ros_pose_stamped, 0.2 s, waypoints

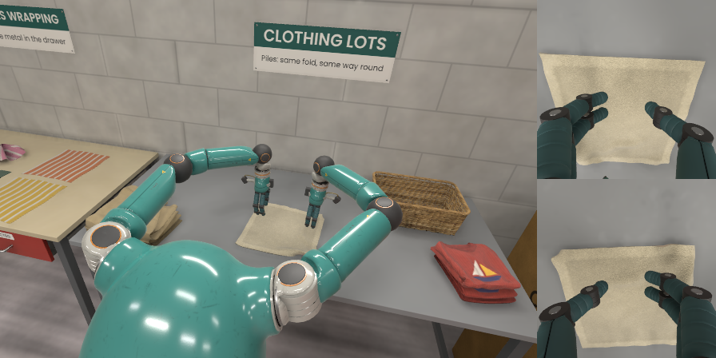R 585 -233 81, -1 6 -100, -100 7 1, 47, tips 0 -33 146, 12 31 147, -12 31 146. L 601 -36 85, 0 -5 -100, 100 -7 0, 48, tips 0 33 146, 12 -32 146, -12 -32 146. Base. Camera -377 -259 828, 84 18 -52, 23 -97 4
right_pose: {position: {x: 0.5847, y: -0.2330, z: 0.0807}, orientation: {x: -0.683, y: 0.730, z: 0.025, w: 0.017}}
right_gripper: {position: 0.0473}
right_thumb: {thumb_x: 0.0000, thumb_y: -0.0329, thumb_z: 0.1455}
right_index: {index_x: 0.0115, index_y: 0.0314, index_z: 0.1465}
right_middle: {middle_x: -0.0115, middle_y: 0.0315, middle_z: 0.1464}
left_pose: {position: {x: 0.6011, y: -0.0360, z: 0.0845}, orientation: {x: 0.732, y: 0.681, z: -0.018, w: 0.019}}
left_gripper: {position: 0.0479}
left_thumb: {thumb_x: 0.0000, thumb_y: 0.0329, thumb_z: 0.1456}
left_index: {index_x: 0.0115, index_y: -0.0321, index_z: 0.1464}
left_middle: {middle_x: -0.0115, middle_y: -0.0319, middle_z: 0.1465}
base: {forward: 0.0000, left: 0.0000, turn_left: 0.000}

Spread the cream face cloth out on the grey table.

right_pose: {position: {x: 0.5783, y: -0.2311, z: 0.0594}, orientation: {x: -0.683, y: 0.730, z: 0.018, w: 0.012}}
right_gripper: {position: 0.0474}
right_thumb: {thumb_x: 0.0000, thumb_y: -0.0327, thumb_z: 0.1455}
right_index: {index_x: 0.0115, index_y: 0.0311, index_z: 0.1465}
right_middle: {middle_x: -0.0115, middle_y: 0.0309, middle_z: 0.1463}
left_pose: {position: {x: 0.5957, y: -0.0290, z: 0.0623}, orientation: {x: 0.732, y: 0.681, z: -0.014, w: 0.016}}
left_gripper: {position: 0.0474}
left_thumb: {thumb_x: 0.0000, thumb_y: 0.0325, thumb_z: 0.1456}
left_index: {index_x: 0.0115, index_y: -0.0323, index_z: 0.1463}
left_middle: {middle_x: -0.0115, middle_y: -0.0318, middle_z: 0.1465}
base: {forward: 0.0000, left: 0.0001, turn_left: 0.000}
